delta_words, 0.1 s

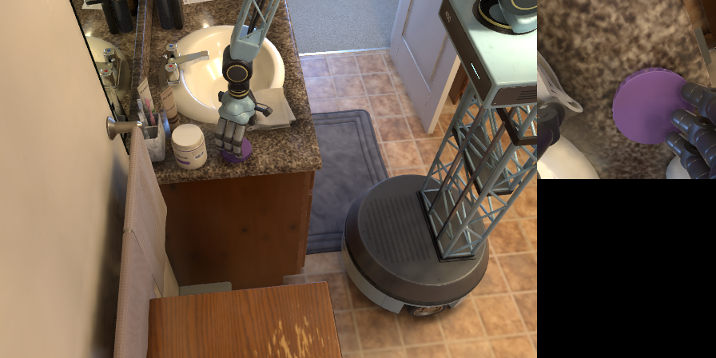R -95 1140 1003, -3 100 -3, -43 -4 -90, 112, tips 0 -77 175, 30 64 178, 0 58 178, -30 57 178. Camera 1177, -1 81 59, 100 1 0

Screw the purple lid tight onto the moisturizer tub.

R up 4 near 2 tipaway 6 tipright 3 open 25t500489499i500512499m500515500r500520499
